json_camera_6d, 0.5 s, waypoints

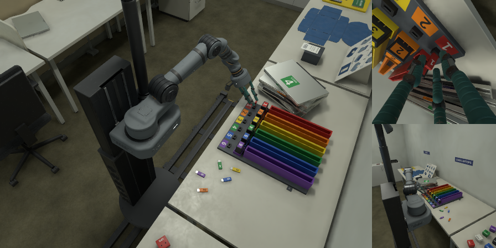R 386 -130 1529, 52 72 46, -66 0 75, 34. Base. Camera 1192, 0 -61 -79
{"arm": {"position": [0.386, -0.130, 1.529], "rotation": [-0.543, 0.692, -0.475, -0.660, -0.001, 0.752], "gripper": 0.034}, "base": [0.000, 0.000, 0.000]}

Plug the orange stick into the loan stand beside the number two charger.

{"arm": {"position": [0.365, -0.139, 1.480], "rotation": [-0.524, 0.689, -0.501, -0.712, -0.032, 0.701], "gripper": 0.034}, "base": [0.000, 0.000, 0.000]}
